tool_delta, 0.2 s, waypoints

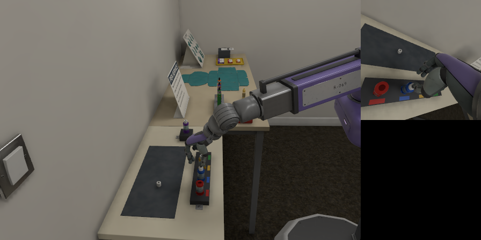R 22 583 802, 1 100 -1, -80 1 60, 25, tips 15 28 122, 23 68 123, 6 68 123, -8 31 78, -19 32 70. Base. Camera 671, -3 46 89, 100 6 0

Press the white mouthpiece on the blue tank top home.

R500500495499499500505t499494502i500500500m500501500r499500499l500500500 B500500500
